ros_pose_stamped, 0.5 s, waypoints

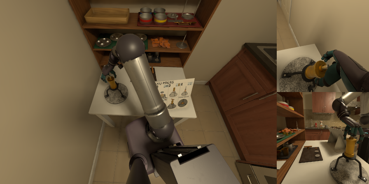R 544 202 238, 1 -1 -100, -21 98 -1, 68, tips 15 5 125, 24 88 125, 6 89 126, -10 40 66, -21 39 60. Base. Camera 8 133 836, 49 -16 -86, -31 -95 0
pose: {position: {x: 0.5439, y: 0.2023, z: 0.2383}, orientation: {x: -0.105, y: 0.994, z: -0.004, w: 0.007}}
gripper: {position: 0.0685}
thumb: {thumb_x: 0.0146, thumb_y: 0.0050, thumb_z: 0.1246}
index: {index_x: 0.0236, index_y: 0.0884, index_z: 0.1254}
middle: {middle_x: 0.0059, middle_y: 0.0885, middle_z: 0.1258}
ring: {ring_x: -0.0098, ring_y: 0.0399, ring_z: 0.0657}
little: {little_x: -0.0211, little_y: 0.0391, little_z: 0.0595}
base: {forward: 0.0000, left: 0.0000, turn_left: 0.000}

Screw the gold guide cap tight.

pose: {position: {x: 0.5424, y: 0.1994, z: 0.2379}, orientation: {x: -0.279, y: 0.960, z: 0.001, w: -0.001}}
thumb: {thumb_x: 0.0146, thumb_y: 0.0044, thumb_z: 0.1243}
index: {index_x: 0.0237, index_y: 0.0889, index_z: 0.1254}
middle: {middle_x: 0.0059, middle_y: 0.0884, middle_z: 0.1258}
ring: {ring_x: -0.0099, ring_y: 0.0398, ring_z: 0.0657}
little: {little_x: -0.0216, little_y: 0.0394, little_z: 0.0595}
